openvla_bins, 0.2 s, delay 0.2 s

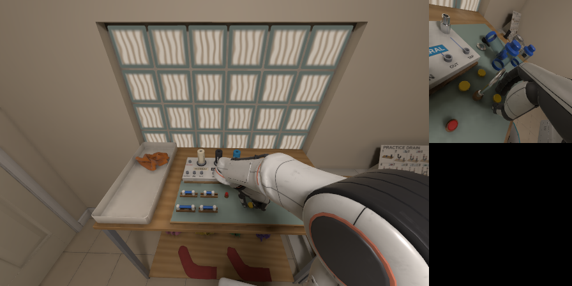R 172 287 717, -1 82 57, 99 -8 14, 33, tips 22 41 176, 33 95 178, 9 95 177, -14 57 93, -30 55 84. Base. Camera 697, 0 -81 -58

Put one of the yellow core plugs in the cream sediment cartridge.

128 128 128 128 128 128 49 128 125 128 128 127 128 128 128 128 128 128 129 128 128 128 128 128 128
